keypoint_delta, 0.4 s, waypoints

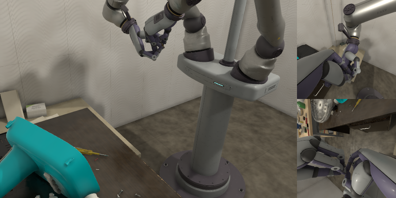R 83 340 1000, 99 4 -12, -10 85 -51, 0, tips 17 42 113, 24 57 114, 6 32 81, -11 28 72. L 63 312 983, 25 82 52, 97 -22 -12, 1, tips 17 -43 137, 23 -61 138, 6 -60 137, -11 -28 74. Camera 1340, 3 49 87, 100 -5 0

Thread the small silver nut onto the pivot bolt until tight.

R500500500500500500500500500t500503497i500497499m500500500r500500500 L501500498492507495508491511t500494498i500504498m500503499r500499498
